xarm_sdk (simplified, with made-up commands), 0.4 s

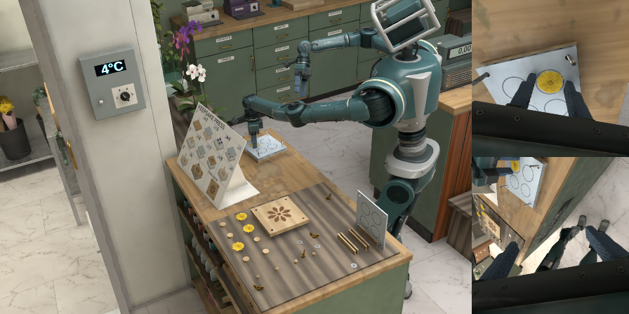R 526 -93 1069, -16 55 -82, 19 -80 -57, 110. L 628 162 905, -1 0 -100, 63 -78 -1, 47. Base. Camera -448 1700 2034, 52 -67 -54, -82 -57 -9
right.set_servo_cartesian([525.8, -93.3, 1069.5, -145.1, 1.6, 14.4])
right.set_gripper_position(850)
left.set_servo_cartesian([628.1, 162.3, 904.6, -179.6, 0.1, 38.8])
left.set_gripper_position(364)
base.move(0.0, 0.0, 0.0)

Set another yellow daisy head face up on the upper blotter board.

left.set_servo_cartesian([625.0, 169.9, 947.7, -179.5, 0.1, 38.3])
left.set_gripper_position(402)
base.move(0.0, -0.2, 0.0)
